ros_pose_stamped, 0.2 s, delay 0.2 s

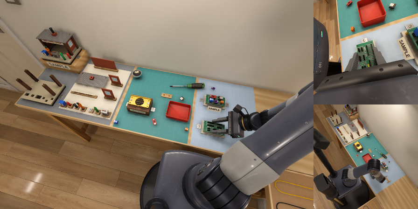R 329 -39 44, 0 69 -72, 100 0 0, 46. Base. Head 14 60. Camera 6 169 706, 49 12 -86, 24 -97 0
pose: {position: {x: 0.3292, y: -0.0391, z: 0.0436}, orientation: {x: -0.657, y: -0.656, z: -0.265, w: 0.262}}
gripper: {position: 0.0458}
base: {forward: 0.0000, left: 0.0000, turn_left: 0.000}
head: {pan: 0.242, tilt: 1.042}

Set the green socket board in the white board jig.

pose: {position: {x: 0.3287, y: -0.0393, z: 0.0423}, orientation: {x: -0.657, y: -0.656, z: -0.265, w: 0.262}}
gripper: {position: 0.0608}
base: {forward: -0.0001, left: 0.0001, turn_left: 0.000}
